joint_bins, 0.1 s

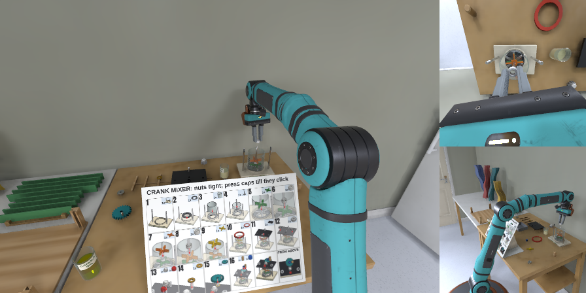R joints -11 19 74 -3 99 -13, 791 132 985, -19 -8 -98, -40 92 0, 19. Base. Camera -66 252 1393, 88 6 -47, 7 -100 -1

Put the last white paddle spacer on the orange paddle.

128 128 132 128 124 128 25 128 128 128
